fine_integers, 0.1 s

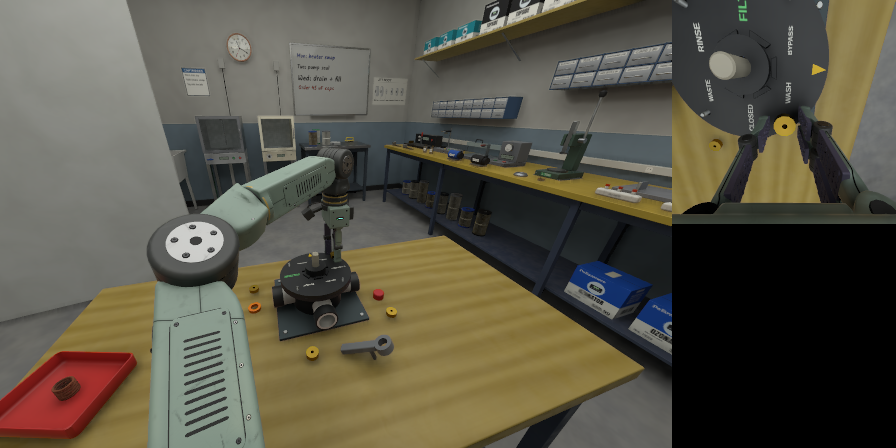R 740 -301 116, 0 0 -100, 99 -17 0, 35. Base. Camera 238 -43 468, 80 -42 -43, -46 -89 0
73986,-30055,11609,24009,20245,35,3534,0,0,0

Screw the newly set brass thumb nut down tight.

73986,-30054,11609,22444,21970,36,1939,-2,18,0
